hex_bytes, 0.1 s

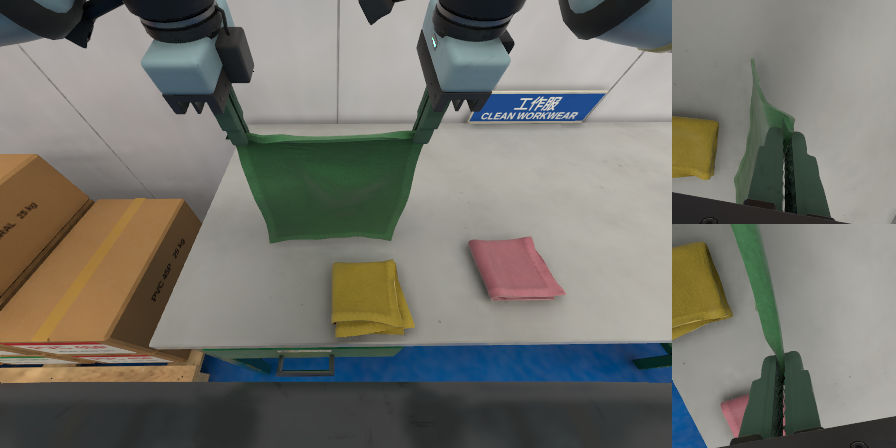R 119 169 294, 0 98 21, 0 -21 98, 4. L -133 169 289, 0 98 22, -1 -22 98, 4. Base. Head 0 52. Camera 1265, 0 79 62, 100 0 0

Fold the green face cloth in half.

7FF7F483E81C800800F7A7FF7F683181C800800F8F800800800800800
